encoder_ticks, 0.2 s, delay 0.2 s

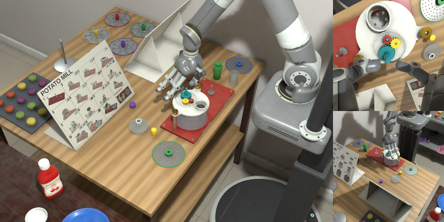R joints -14 25 -10 126 7 32 -81, 492 55 175, 4 5 -100, 42 90 6, 29, tips 0 -27 158, 30 122 160, 0 25 160, -30 123 159. Torso joints 893. Camera -149 1188 1373, 38 -58 -72, -84 -55 0
1884,2332,1935,3482,2127,2415,1125,29,0,-27,158,30,122,160,0,25,160,-30,123,159,893

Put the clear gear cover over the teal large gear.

1875,2313,1926,3477,2107,2445,1132,35,0,-32,158,30,125,156,0,30,160,-30,126,156,893
